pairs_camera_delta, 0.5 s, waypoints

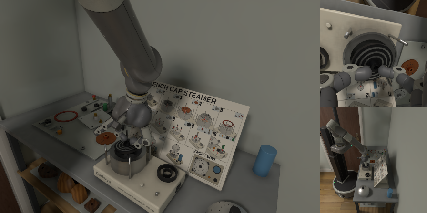R -103 116 644, -20 79 57, -87 -42 27, 11, tips 0 -16 155, 30 108 171, 0 19 164, -30 108 171. Base. Camera 1342, 7 -89 -45

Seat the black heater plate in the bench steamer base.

position x=+2 y=+6 z=+2 rotation rx=+5.6 ry=-1.5 rz=+4.8 grip=-11 thumb thumb_x=+0 thumb_y=+15 thumb_z=-8 index index_x=+0 index_y=+0 index_z=+0 middle middle_x=+0 middle_y=-36 middle_z=-30 ring ring_x=+0 ring_y=+0 ring_z=+0 | base forward=+0 left=+0 turn_left=+0.0
